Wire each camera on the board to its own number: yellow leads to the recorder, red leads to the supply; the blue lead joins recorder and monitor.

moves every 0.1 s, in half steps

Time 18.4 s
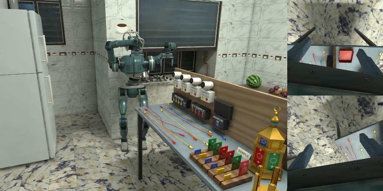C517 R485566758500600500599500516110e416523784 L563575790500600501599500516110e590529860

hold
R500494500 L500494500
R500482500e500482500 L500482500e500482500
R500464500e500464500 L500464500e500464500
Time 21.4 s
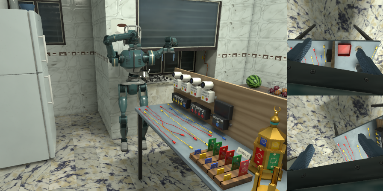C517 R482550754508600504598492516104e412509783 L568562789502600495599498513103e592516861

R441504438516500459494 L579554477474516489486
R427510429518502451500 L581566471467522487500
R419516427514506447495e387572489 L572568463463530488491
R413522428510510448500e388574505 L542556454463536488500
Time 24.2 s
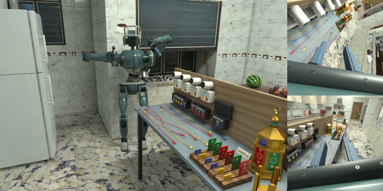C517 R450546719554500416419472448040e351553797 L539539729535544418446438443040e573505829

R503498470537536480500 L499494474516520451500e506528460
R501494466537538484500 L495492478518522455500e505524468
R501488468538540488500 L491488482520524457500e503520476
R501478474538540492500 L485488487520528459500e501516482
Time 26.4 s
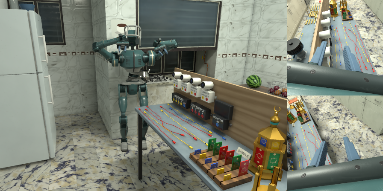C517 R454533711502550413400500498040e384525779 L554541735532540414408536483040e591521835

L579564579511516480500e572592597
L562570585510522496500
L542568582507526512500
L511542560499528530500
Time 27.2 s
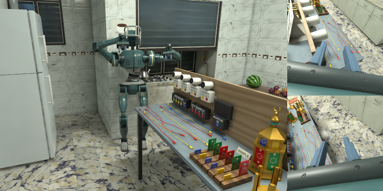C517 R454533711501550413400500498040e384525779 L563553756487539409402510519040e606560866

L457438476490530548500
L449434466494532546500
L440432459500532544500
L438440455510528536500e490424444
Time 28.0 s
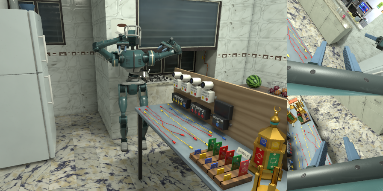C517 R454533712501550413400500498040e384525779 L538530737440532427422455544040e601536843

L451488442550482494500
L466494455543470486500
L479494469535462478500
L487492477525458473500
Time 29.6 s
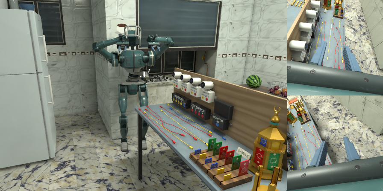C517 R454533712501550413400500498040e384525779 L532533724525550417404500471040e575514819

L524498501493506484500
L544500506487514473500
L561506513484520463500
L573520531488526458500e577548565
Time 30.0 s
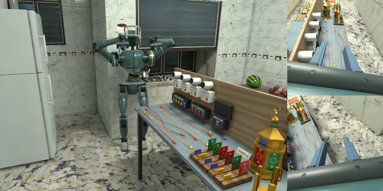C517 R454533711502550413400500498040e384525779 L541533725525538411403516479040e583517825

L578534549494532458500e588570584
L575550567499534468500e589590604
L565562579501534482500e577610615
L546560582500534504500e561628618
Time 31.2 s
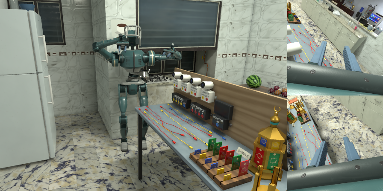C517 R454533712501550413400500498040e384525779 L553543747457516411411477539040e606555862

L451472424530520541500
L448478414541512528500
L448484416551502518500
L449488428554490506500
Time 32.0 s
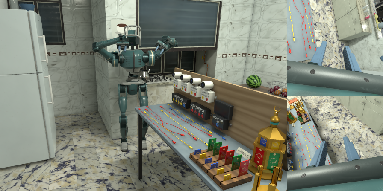C517 R454533711501550413400500499040e384525779 L532535720465559428413450502040e583514828

L482474501508460460500e437454475
L492478508498462456500e465488469
L502484510488466456500e492522456
L511496512480474457500e502530464
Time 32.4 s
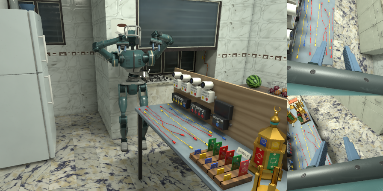C517 R454532712501550413400500498040e384525779 L530531721505564423405479477040e574511821

L515504513478482459500e505522478
L511510514485490467500e505514488
L504514510491498478500e506510494
R500502500 L502512504496500490500e504508498
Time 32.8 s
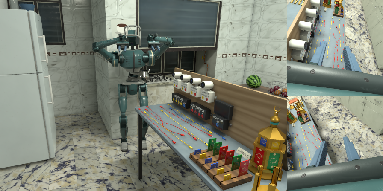C517 R454532712501550413400500498040e384525779 L532532724525551417404499471040e575514817

hold
hold
hold
L516494495496506498500
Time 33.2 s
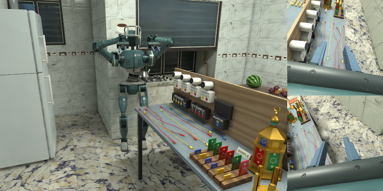C517 R454533712501550413400500498040e384525779 L532533724525549417404500471040e576515817

L536484490488512499500
L570472491478520497500
L594464496468526493500e585560564
L610460509461526488500e591578580
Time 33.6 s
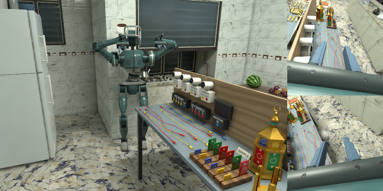C517 R454533712502550413400500498040e384525779 L548526722513532406401500486040e588522827

L613462525457524482500e584588593
L608468547457522478500e568592603
L601476568455520478500e557604614
L586486586455518478500e541614618
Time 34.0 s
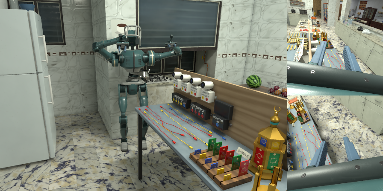C517 R454533712502550413400500498040e384525779 L571520734500499400401513500040e603543848

L566500599455516480500
L528512605454522492500
L490520603458530506500
L453520576473534519500
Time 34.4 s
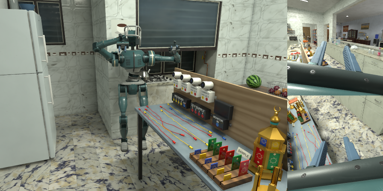C517 R454533712502550413400500498040e384525779 L575523755483468407402518512040e605566872

L432512545485536529500
L417506522493538534500
L410500512502542538500
L414496504508542540500
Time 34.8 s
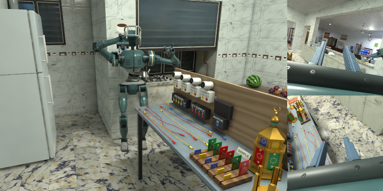C517 R454533712501550413400500498040e384525779 L557523760467459415408493539040e604578870

L420494497514540539500
L435494485516532535500
L449494474517526531500e504498442
L459494468519522529500e499500438
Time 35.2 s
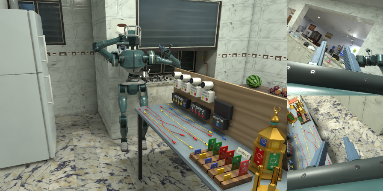C517 R454533712501550413400500498040e384525779 L544522757459459419425465556040e604580858

L470496455521516523500e497494436
L478498445523510517500e495490432
L481498441523506515500e493494432
L481500431526504511500e485498421
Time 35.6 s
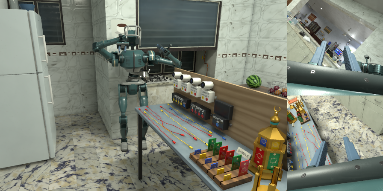C517 R454533712501550413400500498040e384525779 L540522745459467415435446553040e603579843

L478506405534502505500e472488395
L473512383542498494500e463466383
L471516379547496482500e457444386
L467518393547496472500e452430398
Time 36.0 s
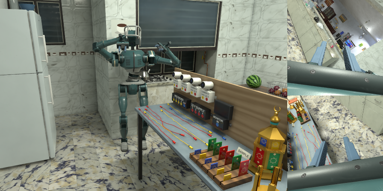C517 R454533711501550413400500499040e384525779 L534524721459497409430437533040e596572820

L463516420545498466500
L462514446540498460500
L463512472536498456500
L470512491534494455500
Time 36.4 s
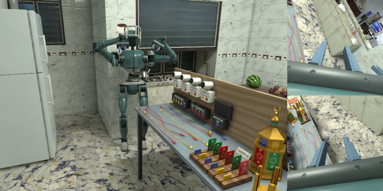C517 R454533712501550413400500498040e384525779 L525528711465535413413453516040e584556804

L482512509530486455500
L497512522524480455500
L511512532516472457500
L526514537508466460500
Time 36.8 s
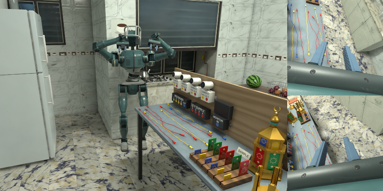C517 R454533712501550413400500498040e384525779 L526530716495556417402483495040e576543800

L532514541500462464500e496462510
L534514541495464472500e503468514
L525510531491474482500
L515508517492484490500
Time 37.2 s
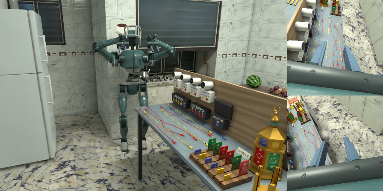C517 R454533712501550413400500498040e384525779 L531533723523551417404500473040e577537802

L506504506
L502502502
hold
hold
B501501498
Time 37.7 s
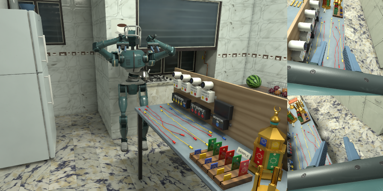C517 R454533712501550413400500498040e384525779 L532533724525550417404500471040e577537802

B503504491
B507510479
B513517466
B518522453
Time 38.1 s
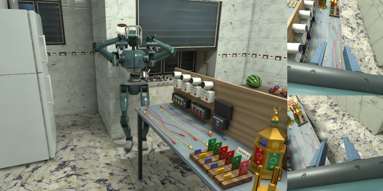C517 R450532711496550413400500504040e384525782 L528533718520550416403500477040e578537794

B521526443
B524530435
B527532431
B528533428
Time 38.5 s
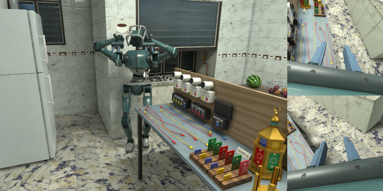C517 R436532709480550415403500523040e384525791 L514533701504550413400500495040e577537766

B528533428
B526532431
B524529437
B521525444
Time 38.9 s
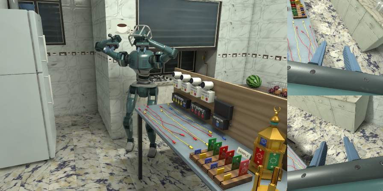C517 R420533709463550421409500542040e386525800 L495533686486550415401500516040e570537736

B517521454
B512516466
B507509480
B502503492
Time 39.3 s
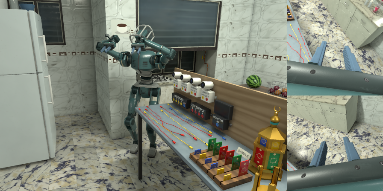C517 R412533710455550426415500552040e388525805 L484533679477550417404500527040e564537722

B498501498
B495502498
B492505495
B489507493
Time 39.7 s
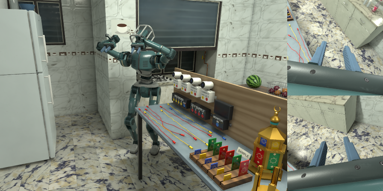C517 R412533713454550426415500553040e389525808 L484533681476550417404500528040e564537722

B486508491
B483510488
B480512486
B477514485
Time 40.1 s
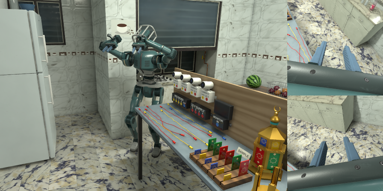C517 R415533721452550428417500556040e395525816 L485533687474550418405500531040e567537725

B474515483
B471517481
B468518479
B466520477
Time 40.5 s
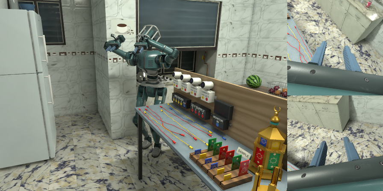C517 R420533734448550431420500560040e406525831 L489533696469550419407500536040e573537730

B463522475
B460524474
B458525473
B456526471
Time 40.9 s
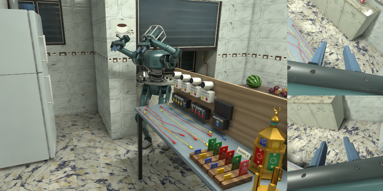C517 R429533753443550435425500566040e423525850 L495533709463550422410500543040e581537737

B454527469
B452529467
B450530467
B448531466
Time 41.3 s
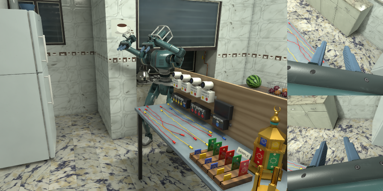C517 R442533774437550441432500573040e445525872 L503533725455550426414500552040e592537744

B446533464
B444534462
B442534462
B440536461
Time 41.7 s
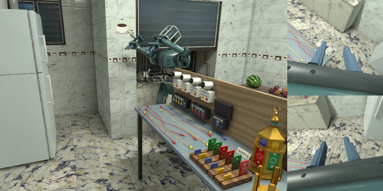C517 R460533797430550448440500580040e474525894 L515533741447550431421500561040e605537750

B440537460
B439537459
B438538458
B437539457
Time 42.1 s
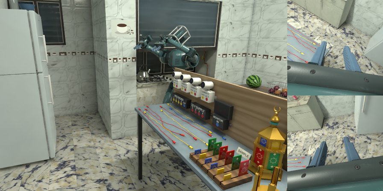C517 R482533820425550457451500587040e508525915 L530533758439550438429500570040e620537756

B436539457
B435539457
B434540457
B434540456
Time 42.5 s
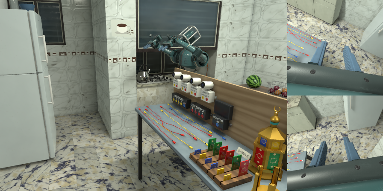C517 R508533842420550467462500593040e546525932 L548533774432550447439500579040e637537760

B435540456
B435540456
B434541456
B434540456
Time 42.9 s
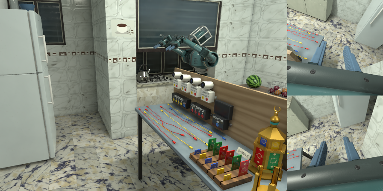C517 R538533860416550478475500597040e587525944 L568533787425550456450500586040e655537761

B435540456
B436539457
B436539457
B436539458
